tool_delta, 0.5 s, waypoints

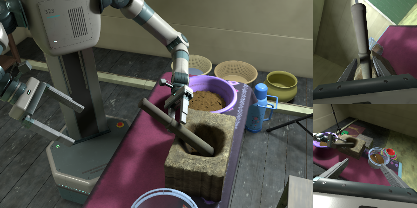R -266 619 669, 74 68 -1, -2 1 -100, 128. L 38 839 882, -11 9 -99, -64 75 14, 61. Camera 1036, -3 64 77, 100 5 0

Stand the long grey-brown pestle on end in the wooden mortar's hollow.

R500500500 L517467416500500500500
